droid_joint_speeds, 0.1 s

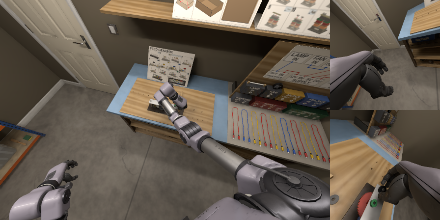R joints 40 -2 45 -28 -111 132, 532 -344 130, 1 0 -100, -70 -72 -1, 21, tips 15 28 125, 22 64 125, 5 64 125, -12 43 56, -28 40 51. L joints -9 36 122 26 -72 19, 441 389 207, 0 0 -100, -100 0 0, 44, tips 15 -18 124, 23 -76 126, 5 -76 125, -13 -76 122, -34 -77 109. Torso joints 797. Base. Head -29 62. Camera 216 -32 871, 41 -23 -88, -49 -87 0

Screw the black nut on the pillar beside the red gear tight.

[-0.68, -0.09, 1.08, -0.60, 0.80, -1.94, 0.76, 0.000, -0.026, -0.002, 0.001, 0.025, 0.000, 0.000, 0.014, 0.000, 0.000, 0.000, 0.000, 0.000, 0.000, 0.000, 0.04, -0.05, -0.01, -0.02, -0.02, -0.03, 0.54, 0.000, 0.000, 0.000, 0.000, 0.000, 0.000, 0.000, 0.000, 0.000, 0.000, 0.000, 0.000, 0.000, 0.000, 0.000, 0.000, 0.000, 0.000, 0.00, 0.00, 0.00]
